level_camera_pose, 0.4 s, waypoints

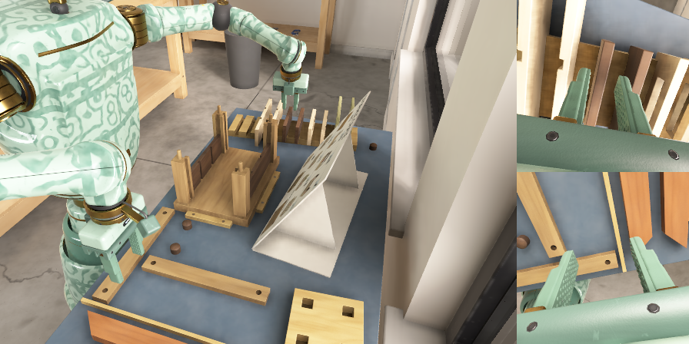R -232 527 434, 0 100 -1, -31 -1 -95, 56. L 111 586 1166, 4 98 21, 97 0 -22, 27. Base. Camera 682, 0 60 80, 100 0 0
R442632359500600499469499405056 L528646541504598521597500478027 B500500500

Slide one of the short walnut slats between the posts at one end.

R442632359500600500469500405056 L527654541504598521597501478027
